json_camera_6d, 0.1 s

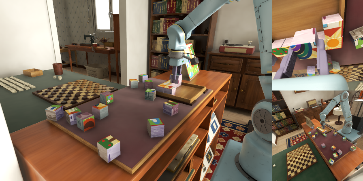R 179 -65 780, -1 94 34, -61 26 -75, 39. Base. Camera 309, 0 -94 -34
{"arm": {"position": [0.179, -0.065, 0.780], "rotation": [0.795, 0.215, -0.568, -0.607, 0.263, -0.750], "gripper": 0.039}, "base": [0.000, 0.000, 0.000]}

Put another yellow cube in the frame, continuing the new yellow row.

{"arm": {"position": [0.180, -0.057, 0.783], "rotation": [0.795, 0.214, -0.567, -0.606, 0.263, -0.750], "gripper": 0.029}, "base": [0.000, 0.000, 0.000]}
